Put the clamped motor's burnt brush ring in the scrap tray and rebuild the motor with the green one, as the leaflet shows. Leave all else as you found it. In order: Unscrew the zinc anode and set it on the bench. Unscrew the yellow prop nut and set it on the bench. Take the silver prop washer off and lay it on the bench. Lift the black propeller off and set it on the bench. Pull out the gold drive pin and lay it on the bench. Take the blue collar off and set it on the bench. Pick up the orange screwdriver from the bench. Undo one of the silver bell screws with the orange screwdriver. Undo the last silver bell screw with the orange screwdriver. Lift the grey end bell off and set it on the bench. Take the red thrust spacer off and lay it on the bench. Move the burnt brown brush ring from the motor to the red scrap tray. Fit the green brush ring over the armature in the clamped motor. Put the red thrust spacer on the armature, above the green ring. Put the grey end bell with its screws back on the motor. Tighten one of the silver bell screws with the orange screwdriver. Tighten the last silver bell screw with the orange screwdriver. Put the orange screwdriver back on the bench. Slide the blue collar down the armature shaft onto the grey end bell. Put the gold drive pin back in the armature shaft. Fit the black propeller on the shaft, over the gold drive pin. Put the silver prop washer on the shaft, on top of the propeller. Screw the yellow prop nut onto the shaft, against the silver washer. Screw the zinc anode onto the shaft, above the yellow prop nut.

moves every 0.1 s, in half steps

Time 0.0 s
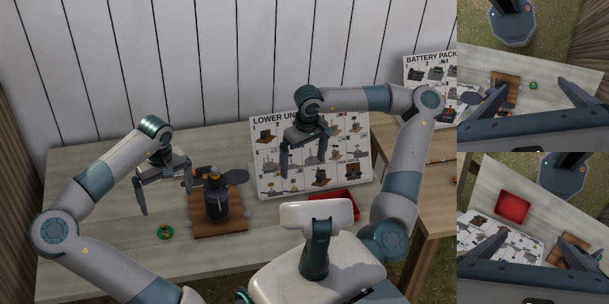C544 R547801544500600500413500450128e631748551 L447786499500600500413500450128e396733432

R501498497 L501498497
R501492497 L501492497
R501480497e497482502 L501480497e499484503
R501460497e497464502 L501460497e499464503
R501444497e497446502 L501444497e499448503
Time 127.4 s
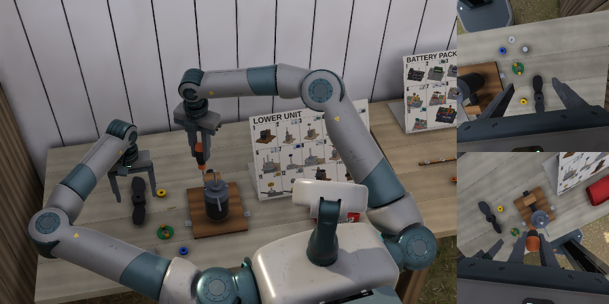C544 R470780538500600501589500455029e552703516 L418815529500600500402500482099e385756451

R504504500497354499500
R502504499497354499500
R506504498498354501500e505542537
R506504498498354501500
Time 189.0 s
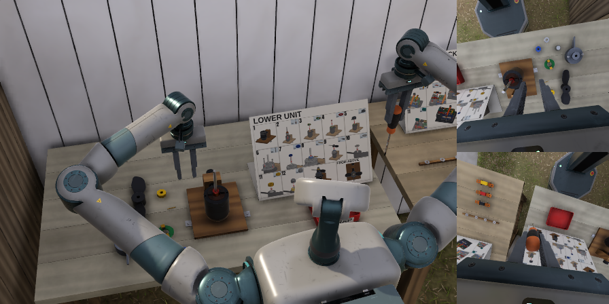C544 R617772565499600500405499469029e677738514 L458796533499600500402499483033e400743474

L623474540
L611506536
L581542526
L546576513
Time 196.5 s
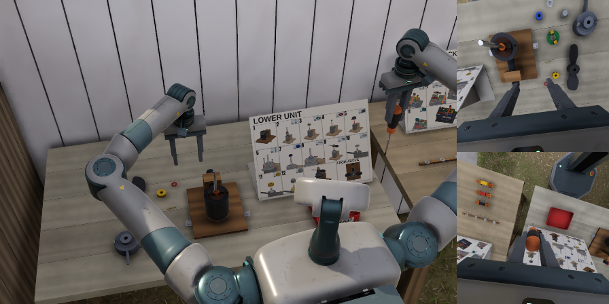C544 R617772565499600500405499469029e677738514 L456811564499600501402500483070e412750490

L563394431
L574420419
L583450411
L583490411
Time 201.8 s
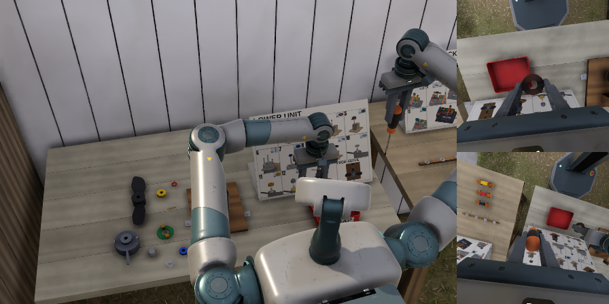C544 R617772565499600500405499469029e677738514 L557828545499600499402499479056e476752519

L609566504
L599560503
L584550501
L552530500
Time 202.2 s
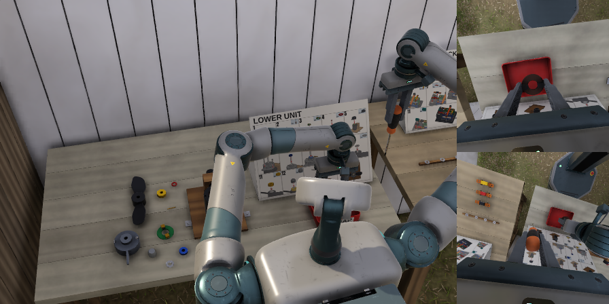C544 R617772565499600500405499469029e677738514 L574839546499600499402499479056e494760520

L525514498
hold
hold
hold
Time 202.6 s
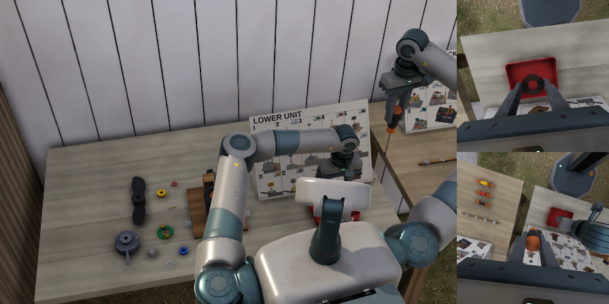C544 R617772565499600500405499469029e677738514 L577841546500600500402500479056e497761520

hold
L499514498
L499532498
L496554498
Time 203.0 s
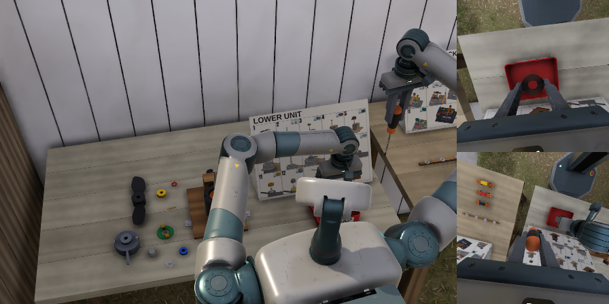C544 R617772565499600500405499469029e677738514 L577844546500600500402500479056e497763520

L496566498
L498566497
L499556498
L499544498
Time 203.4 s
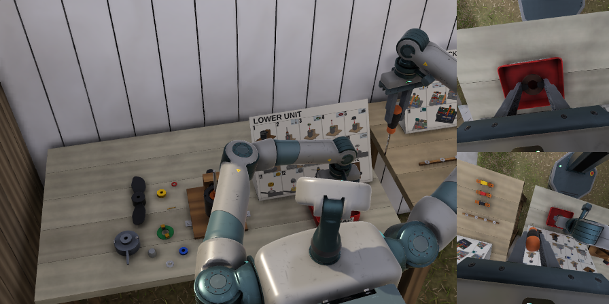C544 R617772565499600500405499469029e677738514 L577855546500600500402500479056e498769520

L499532498
hold
hold
L498500497
hold
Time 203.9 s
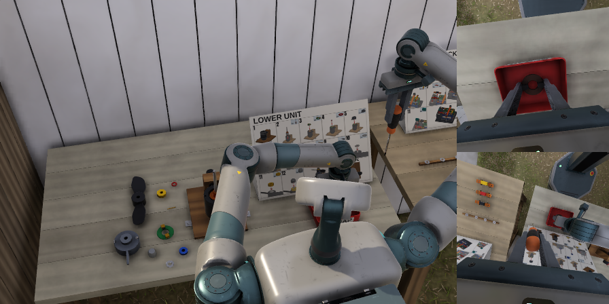C544 R617772565499600500405499469029e677738514 L577858546500600500402500479056e498772520

hold
L498500497500500500514
hold
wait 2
L498488497
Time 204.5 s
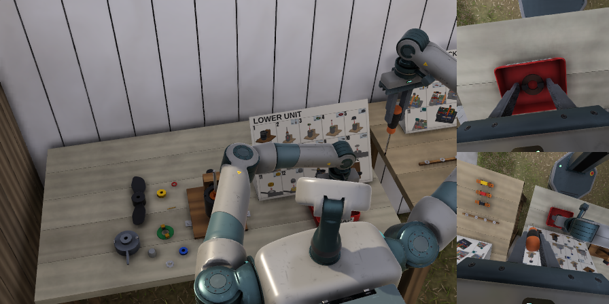C544 R617772565499600500405499469029e677738514 L577858546500600500402500479070e498772520

L498466497
L494434499
L489402498500498500500
L470388493500492500500
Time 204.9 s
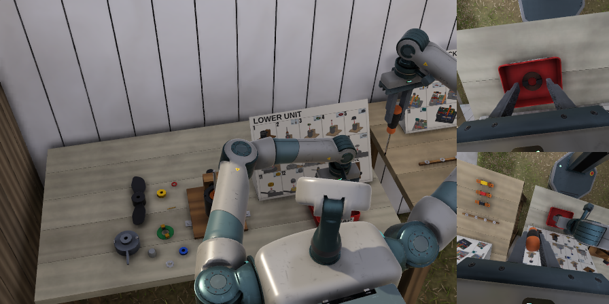C544 R617772565499600500405499469029e677738514 L577850546500600500402500478070e497767520

L443390489500482500500
L416400487500472500500
L400408485500468500500
L392410484500466500500
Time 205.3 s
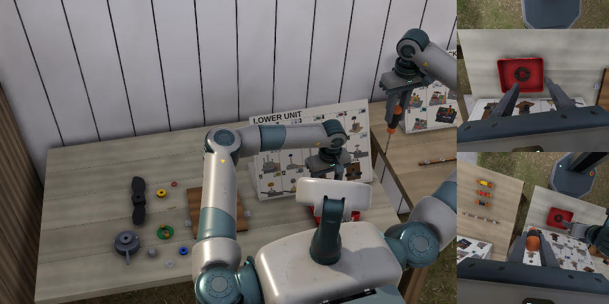C544 R617772565499600500405499469029e677738514 L565832545500600501406500466070e484755520

L391412482498466501500
L391412482498466501500e402438477
L394412482498466501500
L392412484498466501500
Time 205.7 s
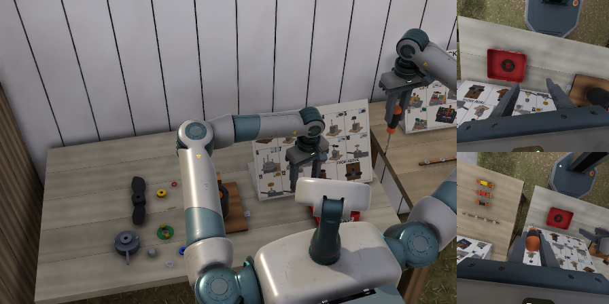C544 R617772565499600500405499469029e677738514 L548818542500600501414500448070e466744516

L392414484498466501500
L392414484500466500500
L391416482500466500500
L387422482500466500500
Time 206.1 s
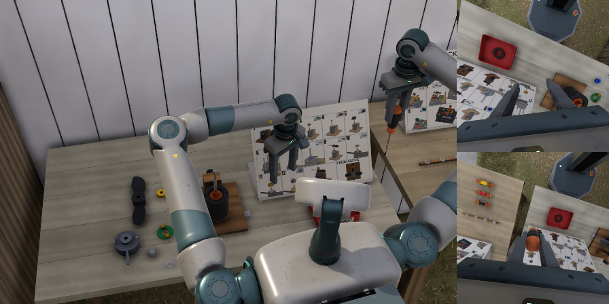C544 R617772565499600500405499469029e677738514 L530804540500600501426501433070e450736509

L381430481498466501500e408462445
L376444480498466501500e405470440
L369460481498466501500e402482437
L366476479498466501500e399496434
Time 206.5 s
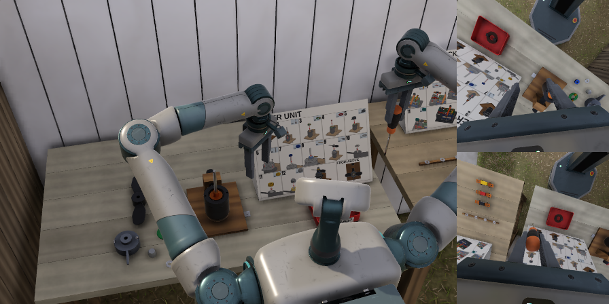C544 R617772565499600500405499469029e677738514 L510794537500600501441501419070e433730499

L364488480500466500500e400508433
L363496479500466500500e403512429
L363498479500466500500e408514426
L363500479498466501500e414516425
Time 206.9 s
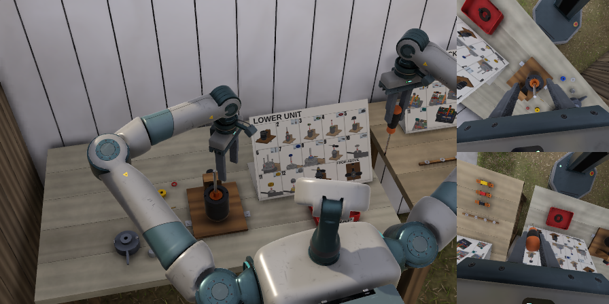C544 R617772565499600500405499469029e677738514 L487793534500600501458501409070e416731487

L364498480498466501500e420516423
L364500480498466501500e427518423
L362500481500466500500
L364510480500466500500
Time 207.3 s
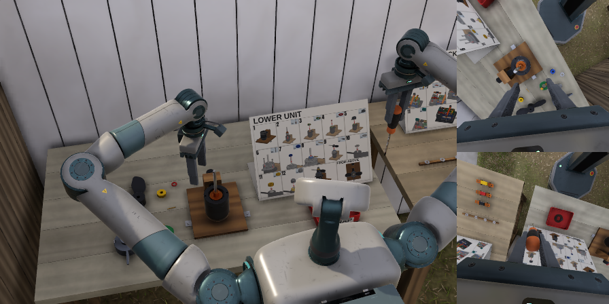C544 R617772565499600500405499469029e677738514 L464793532500600500477500403070e403734473

L369526481501462502500
L387556482499460503500
L412588485499460503500e459548455
L439612489500462500500e470554472
